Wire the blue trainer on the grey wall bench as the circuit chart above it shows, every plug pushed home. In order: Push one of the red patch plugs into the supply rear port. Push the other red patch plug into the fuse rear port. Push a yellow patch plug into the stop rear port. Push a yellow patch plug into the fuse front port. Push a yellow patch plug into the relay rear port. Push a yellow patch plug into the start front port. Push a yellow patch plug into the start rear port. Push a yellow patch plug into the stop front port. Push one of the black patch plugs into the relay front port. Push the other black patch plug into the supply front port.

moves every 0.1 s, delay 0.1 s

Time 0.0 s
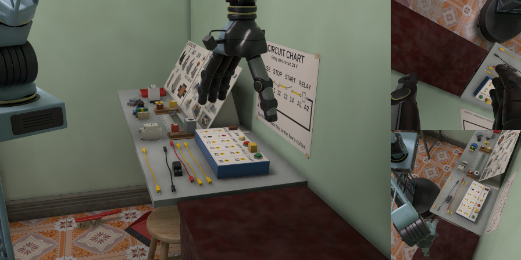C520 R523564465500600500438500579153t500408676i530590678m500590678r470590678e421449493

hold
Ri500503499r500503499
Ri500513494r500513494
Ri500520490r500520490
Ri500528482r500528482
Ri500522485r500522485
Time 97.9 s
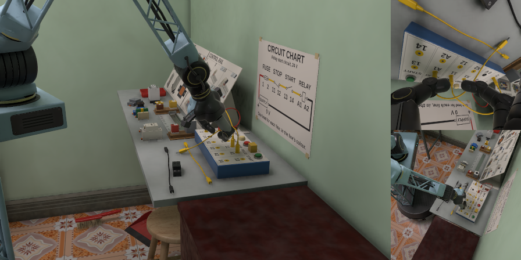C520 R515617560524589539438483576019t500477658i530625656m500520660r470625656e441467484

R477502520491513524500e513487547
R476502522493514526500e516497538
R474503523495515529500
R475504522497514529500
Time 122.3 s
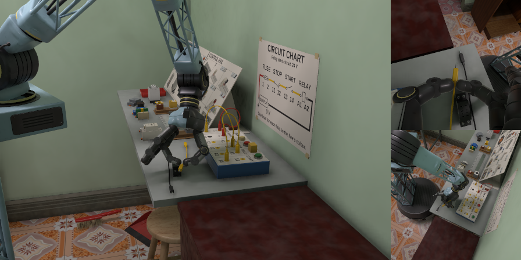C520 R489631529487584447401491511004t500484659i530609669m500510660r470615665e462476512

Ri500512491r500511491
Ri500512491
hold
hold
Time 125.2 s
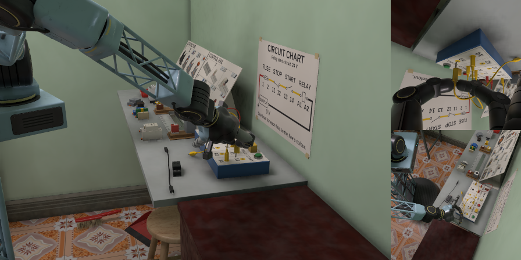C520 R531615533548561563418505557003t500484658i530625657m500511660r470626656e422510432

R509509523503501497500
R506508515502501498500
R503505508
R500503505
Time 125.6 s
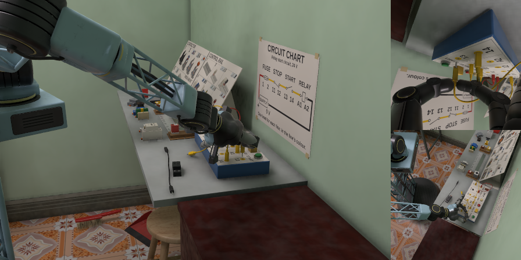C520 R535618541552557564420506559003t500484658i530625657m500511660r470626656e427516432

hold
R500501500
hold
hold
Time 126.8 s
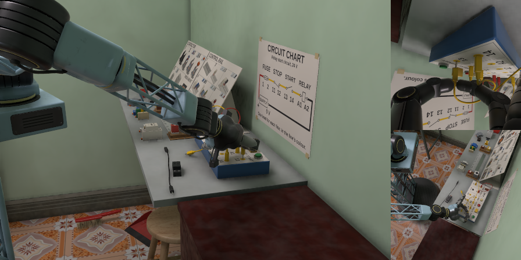C520 R535620542552555566420505559003t500484658i530625657m500511660r470626656e427521430

R500505500
R500505500
R500507501
R500508500
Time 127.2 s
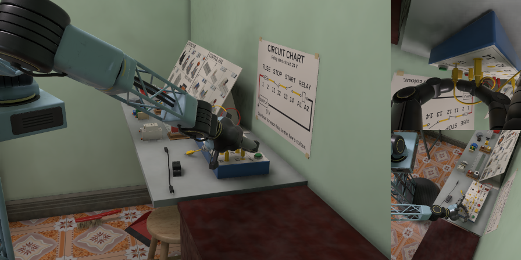C520 R535622542552555566420505559004t500484658i530625657m500511660r470626656e428523430

R500507500
R500508500
R501510501
R501511501i500501499r500501499
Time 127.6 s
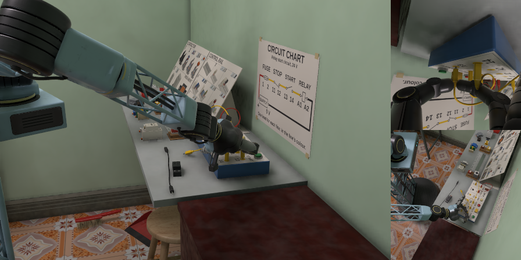C520 R535623542552555566420505559004t500484658i530625657m500511660r470626656e428524430

R501510501
R500509501
Ri500501499r500501499
hold
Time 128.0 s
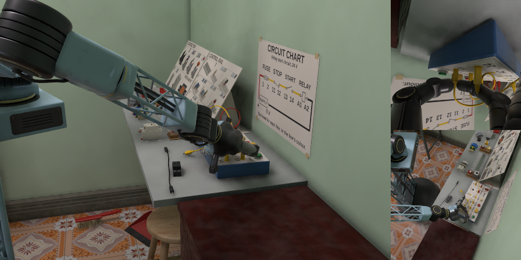C520 R535625542552555565420505560004t500484657i530626656m500511660r470626655e429525430

hold
R500503500t500497501i500499501m500505500r500498501
R500500500500500500500t500493501m500510500
R500499500t500491502m500513500r500499500
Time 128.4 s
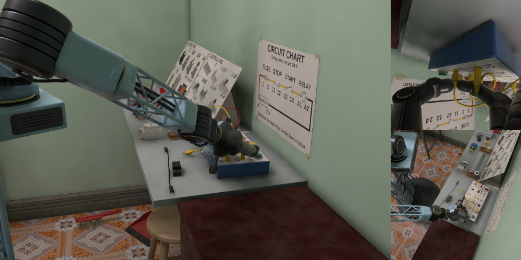C520 R535625542552555565420505560008t500483658i530626656m500514660r470622659e428524430

R499497499500500500500t500492500i500499501m500512500r500502498
R497493496499502502500t500497500m500508500r500503497
R494488493498504504500r500503497
R491484492496505506500t500501500m500501500
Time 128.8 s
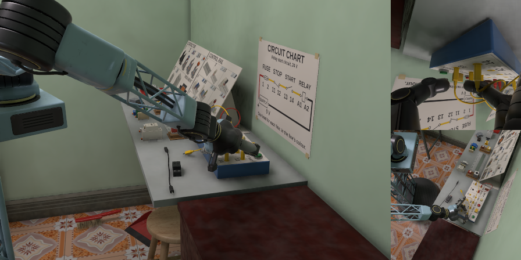C520 R534622540552557563422503562027t500476658i530625657m500526660r470619662e428517432

R490481491495505507500m500499500r500503497
R490481493495506508500m500497500r500506495
R488484496496507510500m500495500
R487485497496508510500
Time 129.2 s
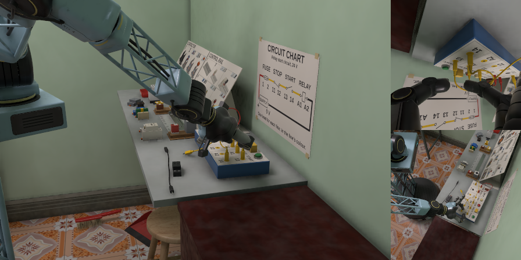C520 R529615537550567554428498569024t500477658i530625657m500524660r470621660e427493443

R486486499495508511500m500497500e499446542
R485488503495508513500e502448548
R482490505495510516500
R481490508495511516500
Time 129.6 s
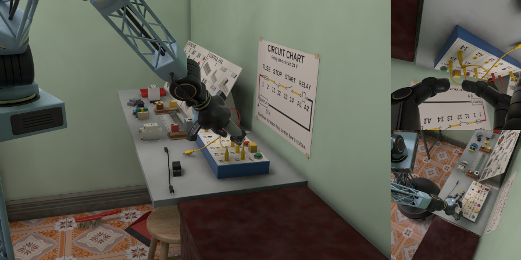C520 R523610537544578544438491578021t500477658i530625657m500521660r470624657e427472461

R480494512496512517500e504459558
R477500518497514520500e508468557
R473503525497515523500e511476553
R469506529499517526500e514485546
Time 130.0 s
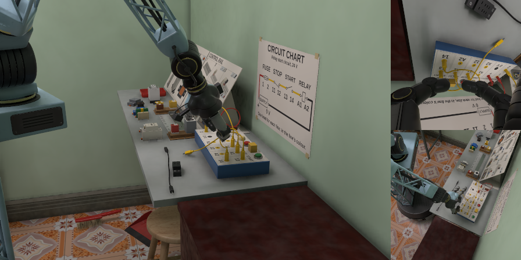C520 R513610544528590534459479589021t500477658i530625657m500521660r470624657e429458484

R469508531501518528500e518495535
R473512532504517526500e522506521
R477516532506516524500
R481523533508516523500
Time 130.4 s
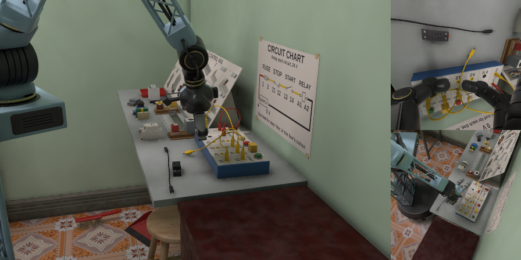C520 R500615557502594535494465594021t500477658i530625657m500521660r470624657e438460494

R485528534509515522500
R489530530509512518500
R493528523507509512500
R496524514504505506500
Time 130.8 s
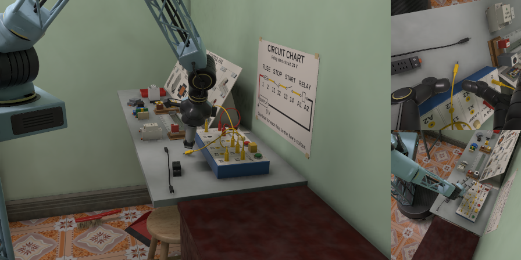C520 R495627570486587547522457588021t500477658i530625657m500521660r470624657e452474491

R499520508502502502500
R500514504
R500508501
R500504500
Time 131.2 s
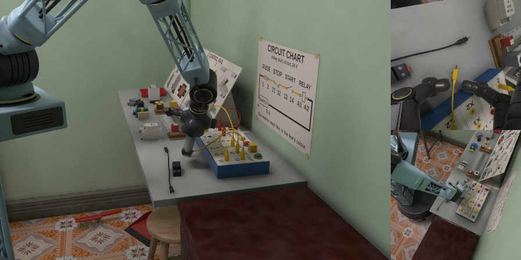C520 R495633572485586548524456586021t500477658i530625657m500521660r470624657e457480490

R500501500
hold
hold
hold
R500502501
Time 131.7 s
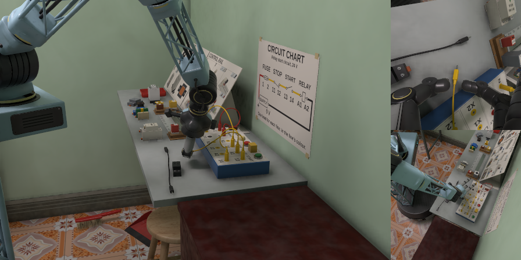C520 R495633572485586548524456586021t500477658i530625657m500521660r470624657e457480490

R501504502
R501505503
R501504503
R501504502
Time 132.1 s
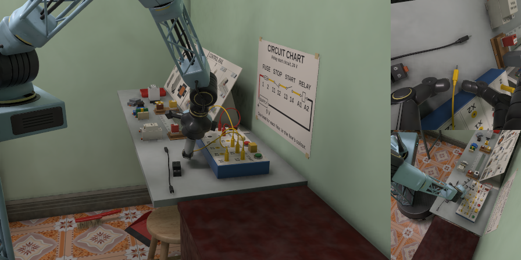C520 R495635573485586548524456586021t500477658i530625657m500521660r470624657e458481490

R501505502
R501505502
R501505502
R501504502
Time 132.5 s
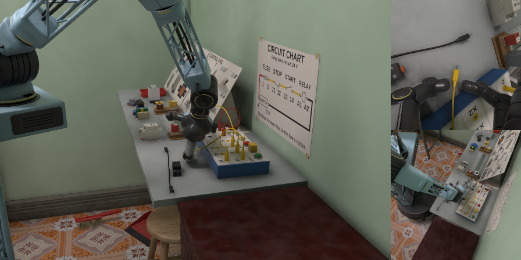C520 R496637574485586548524456586021t500477658i530625657m500521660r470624657e460483491

R501503502
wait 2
R500500500
Rt500503500m500497500
Rt500504500m500495500
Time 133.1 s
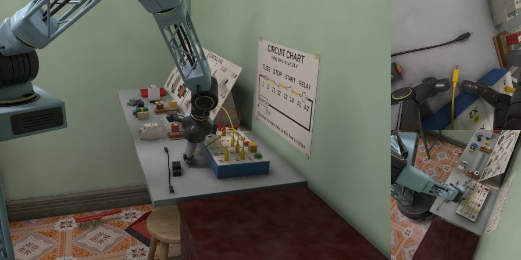C520 R496638575485586548524456586020t500477658i530625657m500521660r470624657e461484491

hold
Rt500504499m500495500
Rt500504499m500495500
Rm500495500
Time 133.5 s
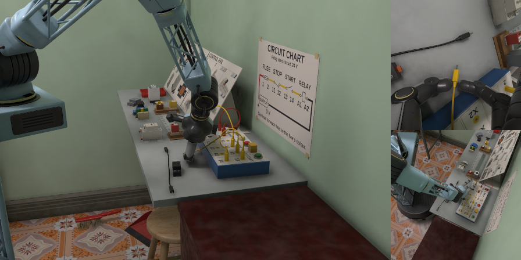C520 R496638575485586548524456586010t500481658i530625657m500515660r470624657e461484491

Rt500504500m500495500
Rt500504500m500495500
Rt500504500m500495500
Rt500502498m500496497
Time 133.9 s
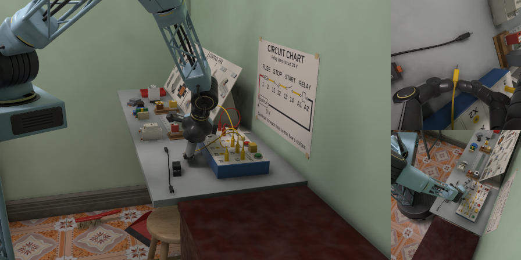C520 R496638575485586548524456586004t500484659i530625657m500511661r470624657e461484491

Rt500507495i500496503m500487492r500497503
Rt500511492i500493506m500480486r500493506
R500498500t500513491i500493506m500479485r500491508
R500495500t500515491i500492506m500477485r500492507
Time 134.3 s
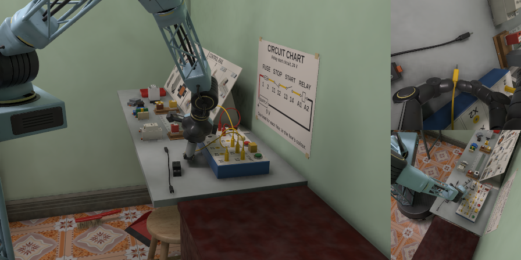C520 R496638575485586548524456586004t500484658i530619662m500511660r470619662e461484491

R499492500i500492506r500492506
R499489500i500492506r500493505
R500486500i500492505r500494504
R500483500t500515490i500492505r500494504
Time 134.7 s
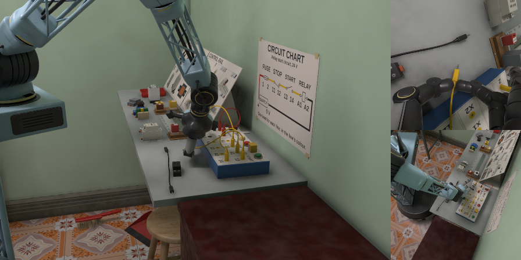C520 R496633575485586548524456586003t500484659i530610668m500510660r470610669e458481491

R500483500i500493504r500495503
R499485500i500492504r500496503
R500490500
R500495500i500494503r500498501
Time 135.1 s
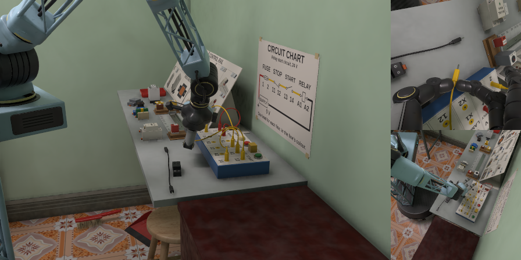C520 R496627574485586548524456586003t500484659i530601673m500510660r470606672e455476492

Ri500494503r500502499
hold
Rt500516489m500479486r500500499
R501498499499497498500r500500499
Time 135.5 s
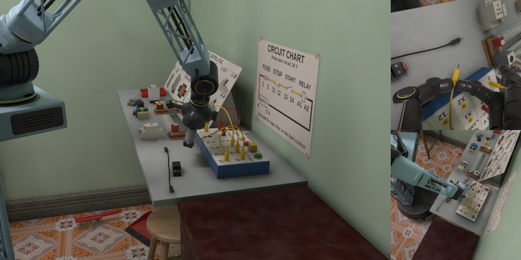C520 R496627574485586548524456586003t500484659i530596676m500510660r470607671e455476492

R502495496496494495500r500499500
R502490492492489490500r500495503
R503484488488483484500r500492504
R503482486487479480500
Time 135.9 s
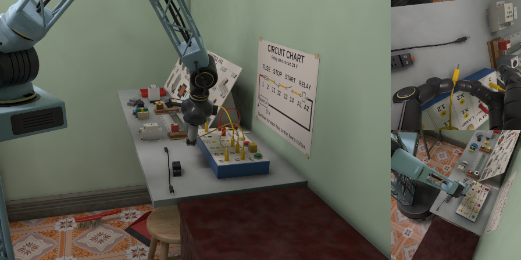C520 R497623571491592537503463593003t500484659i530595676m500510660r470602673e450467500

R503482485488477478500
R504486487490477476500r500496501
R506491490493477475500
R508495492495477474500
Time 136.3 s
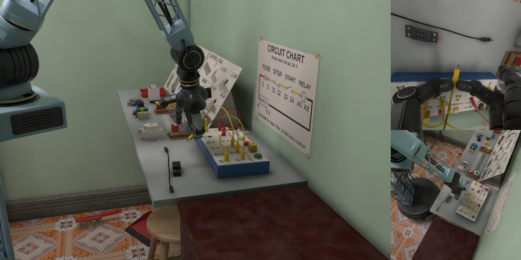C520 R500617565514596524462483591003t500484659i530595676m500510660r470595676e438454510

R509498492498478474500
R508500492500479475500
R508501491502479476500
R509502491504480477500
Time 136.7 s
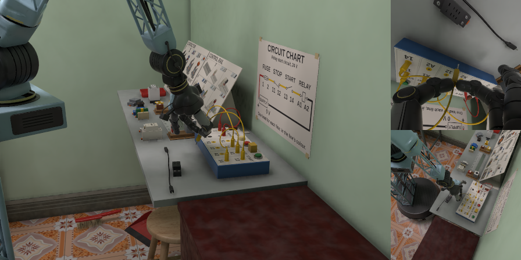C520 R504617562539586532432503573003t500484659i530595676m500510660r470594676e436452512

R509503490506481478500e514519467
R512504494506484482500
R515504501505489488500
R516504508503493493500
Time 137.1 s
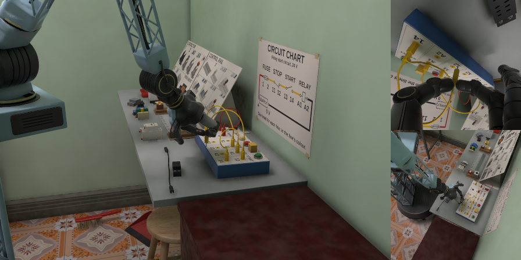C520 R509618560550572549419518556003t500484659i530595676m500510660r470594676e442460501

R516503510502496496500
R514502509
R511501508501500499500
R508501506
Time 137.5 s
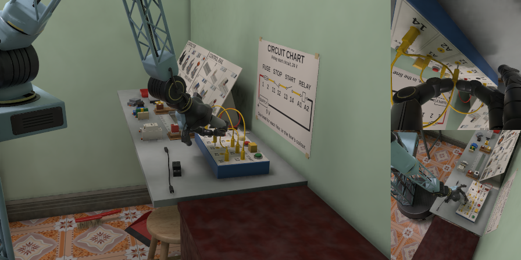C520 R515619565550569552418520553003t500484659i530595676m500510660r470594676e446464500

R505500503t500516488m500479487
R502500501
hold
R500500500
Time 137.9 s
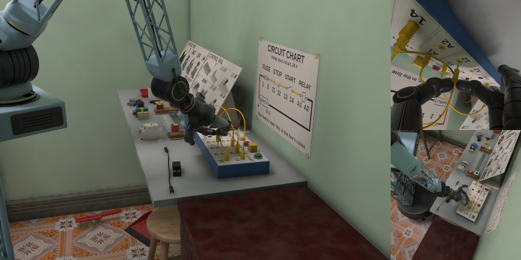C520 R517619565551569552418520553003t500484659i530595676m500510660r470594676e447464501

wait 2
R500501500
R500502501500500501500
R501503501
R500503500501500501500
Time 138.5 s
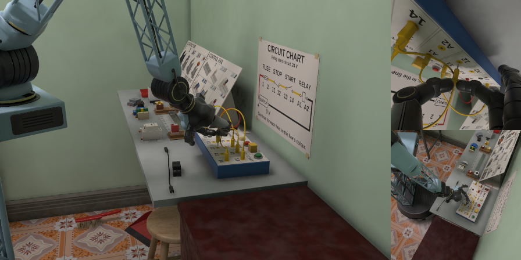C520 R517620566550569552418519554003t500484659i530595676m500510660r470594676e448465501

R500503500
R500502500
R500502501m500480488
R499502500
